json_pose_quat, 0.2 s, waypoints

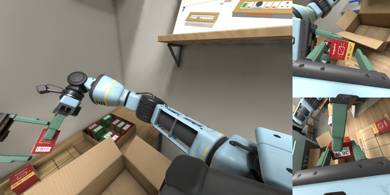R 562 -35 228, -42 71 -56, 86 13 -49, 53. L 560 -7 234, -51 -74 -43, -45 66 -61, 84. Base. Camera 183 -69 468, 59 -68 -44, -75 -66 0
{"right": {"position": [0.562, -0.035, 0.228], "rotation": [0.461, -0.654, -0.592, -0.095], "gripper": 0.053}, "left": {"position": [0.560, -0.007, 0.234], "rotation": [0.349, 0.099, -0.841, 0.401], "gripper": 0.084}, "base": [0.000, 0.000, 0.000]}

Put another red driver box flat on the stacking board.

{"right": {"gripper": 0.043}, "left": {"position": [0.557, -0.011, 0.231], "rotation": [0.348, 0.100, -0.841, 0.402]}}
